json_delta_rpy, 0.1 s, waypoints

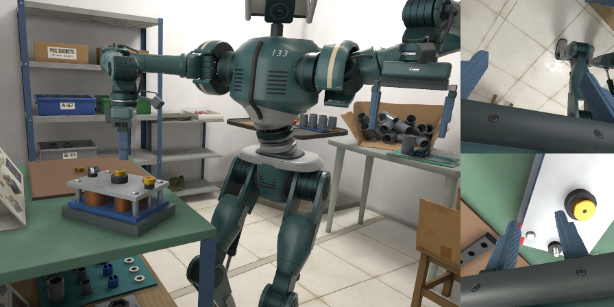R 454 -191 148, 0 1 -100, 74 67 1, 42. L 293 425 279, 0 0 -100, 0 -100 0, 110. Base. Camera 1037 505 361, -82 -53 -22, -55 83 5

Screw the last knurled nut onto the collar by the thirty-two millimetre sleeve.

{"right": {"position": {"x": -7.2, "y": -29.9, "z": -3.4}, "rotation": {"roll": -0.3, "pitch": 0.5, "yaw": 13.9}}, "left": {"position": {"x": 0.0, "y": 0.0, "z": 0.1}, "rotation": {"roll": 0.1, "pitch": 0.0, "yaw": 0.0}}, "base": {"forward": -0.1, "left": -0.1, "turn_left": 0.0}}
